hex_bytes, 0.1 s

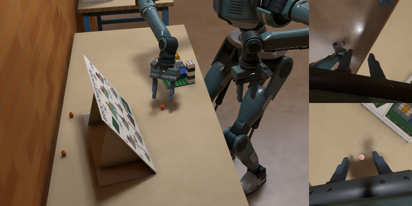R -9 917 1342, -15 91 -40, -93 0 36, 58. L 283 810 1168, 0 100 0, -96 0 -29, 39. Base. Camera 977, -3 58 82, 100 4 0

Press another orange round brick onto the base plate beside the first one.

7FA80681B800800800AFC800800800800800800A42800800800
